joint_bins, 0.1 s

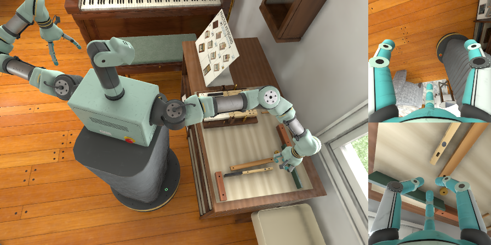R joints 101 57 113 67 49 75 16, 119 -777 68, 0 0 -100, 91 42 0, 28, tips 0 -22 146, 19 11 147, -19 11 147. L joints 130 89 -101 123 -135 151 -75, 289 452 301, 0 0 -100, 64 -77 0, 142, tips 0 82 147, 71 -41 147, -71 -41 147. Torso joints 335. Base. Camera -339 -325 1082, 47 8 -88, 27 -96 5

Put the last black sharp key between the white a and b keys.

136 124 125 148 135 119 115 51 128 128 128 128 128 128 128 128 128 128 128 128 128 128 128 128 255 128 128 128 128 128 128 128 128 128 128 128 128 128
